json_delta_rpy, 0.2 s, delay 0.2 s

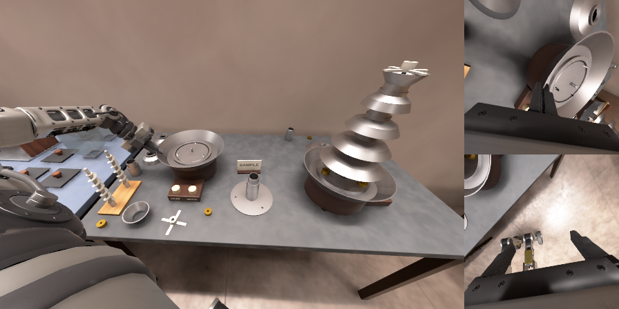R 388 -309 307, 0 0 -100, 0 -100 0, 110. L 393 567 135, 43 -36 -83, 66 -50 56, 2. Base. Head 31 38. Camera 114 45 520, 67 41 -61, 52 -85 0

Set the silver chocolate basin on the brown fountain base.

{"left": {"position": {"x": 0.3, "y": -0.1, "z": 0.4}, "grip": 0.27}}
